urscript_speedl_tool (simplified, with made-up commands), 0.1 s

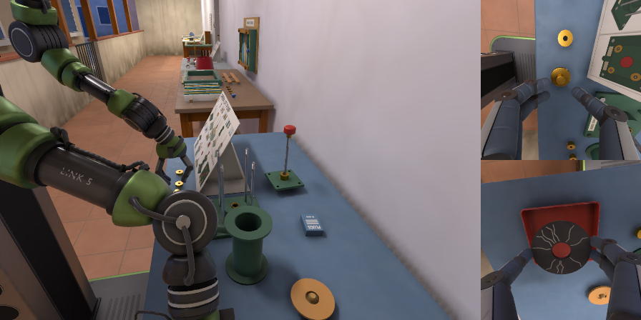R -49 440 162, 0 100 0, -17 0 98, 85, tips 0 -52 145, 12 51 147, -12 51 147. L -208 454 681, 0 100 0, 98 0 18, 32, tips 0 25 146, 12 -24 147, -12 -24 147. Base. Camera 1259, 1 49 87, 100 -1 0

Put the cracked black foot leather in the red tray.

right: speedl(in_tool([-0.001, -0.003, 0.171, 0.00, 0.00, 0.00]), a=5)
right: rq_move(113)
right: set_thumb([0.000, -0.014, -0.001])
right: set_index([0.000, 0.000, 0.000])
right: set_middle([0.000, 0.000, 0.000])
left: speedl(in_tool([0.006, 0.006, 0.126, 0.00, 0.00, 0.00]), a=5)
left: rq_move(188)
left: set_thumb([0.000, 0.000, 0.000])
left: set_index([0.000, 0.000, 0.000])
left: set_middle([0.000, 0.000, 0.000])
set_base([0.000, 0.000, 0.00])
